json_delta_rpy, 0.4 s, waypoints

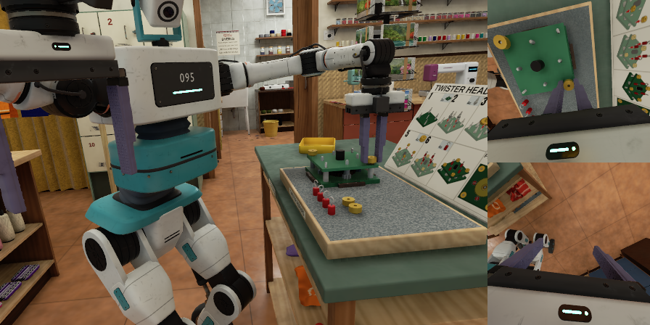R 330 -386 219, 0 0 -100, 0 -100 0, 128. L 521 263 101, 0 0 -100, 80 60 0, 26. Base. Camera 707 -564 333, -56 78 -28, 82 57 -6

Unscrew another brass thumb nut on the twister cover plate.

{"right": {"position": {"x": 0.0, "y": 0.0, "z": -0.1}}, "left": {"position": {"x": 0.1, "y": 0.0, "z": 0.0}, "rotation": {"roll": -0.1, "pitch": 0.0, "yaw": -0.1}, "grip": 0.32}}
